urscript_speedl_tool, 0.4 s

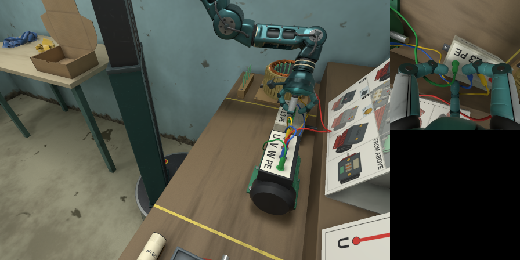R 321 480 629, 2 100 -5, 51 3 86, 32, tips 0 -23 137, 20 12 137, -23 13 137. Base. Camera 1355, -3 65 76, 100 5 0

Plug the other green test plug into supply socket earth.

speedl(in_tool([0.002, -0.013, -0.227, -0.01, -0.19, 0.01]), a=5)
rq_move(205)
set_thumb([0.000, 0.000, 0.000])
set_index([-0.003, -0.001, -0.001])
set_middle([0.011, -0.005, -0.001])
set_base([0.000, 0.000, 0.000])
